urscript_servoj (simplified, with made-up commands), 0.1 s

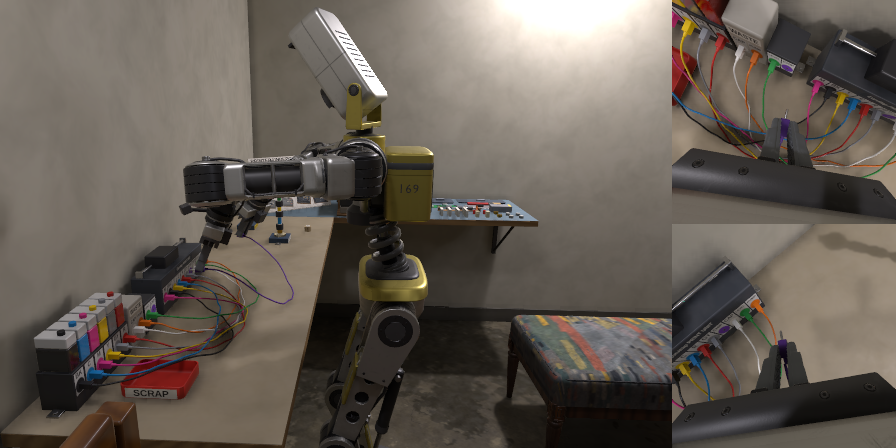R joints 71 62 -90 127 -139 86 -82, 428 -278 154, 46 -26 -85, -48 -88 1, 11. L joints 89 21 -104 106 -118 81 -78, 454 50 159, 38 8 -92, 20 -98 0, 11. Torso joints 453. Base. Camera 44 1190 579, 5 -96 -26, -100 -6 1
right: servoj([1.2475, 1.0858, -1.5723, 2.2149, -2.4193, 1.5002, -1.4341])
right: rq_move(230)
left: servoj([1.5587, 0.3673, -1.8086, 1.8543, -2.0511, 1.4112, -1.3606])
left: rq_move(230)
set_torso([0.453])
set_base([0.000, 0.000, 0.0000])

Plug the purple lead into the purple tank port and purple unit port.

right: servoj([1.2361, 0.9658, -1.5878, 2.1098, -2.4498, 1.4138, -1.5386])
right: rq_move(255)
left: servoj([1.5351, 0.4185, -1.8389, 1.8147, -2.0904, 1.3180, -1.4827])
left: rq_move(255)
